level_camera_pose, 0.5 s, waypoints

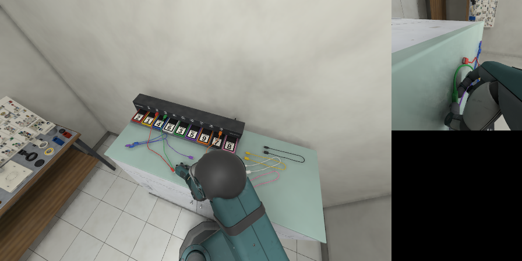R -51 782 311, 20 65 73, -96 0 27, 3, tips 17 34 106, 19 59 107, 7 45 62. Base. Head 60 55. Camera 784, 0 82 57, 100 0 0
R487695328520565573404500527003t500500500i500500500m500500500 B500500500 E500500

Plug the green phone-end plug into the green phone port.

R487695328520565573404500527002t500501500i499500500
